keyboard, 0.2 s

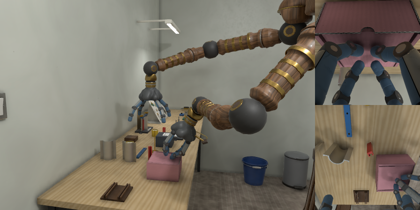R -38 278 1381, 0 100 0, 55 0 -84, 195, tips 0 -130 165, 130 0 166, 0 130 166, -130 0 166. L 65 408 1167, -49 87 10, 46 35 -82, 24, tips 0 21 179, 23 0 179, 0 -23 179, -23 0 179. Base. Camera 514, 0 14 99, 100 0 0

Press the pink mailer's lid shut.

R> d1 thumb 0 1 1 index -2 -1 1 middle 0 -2 1 ring 2 0 1 L> z10
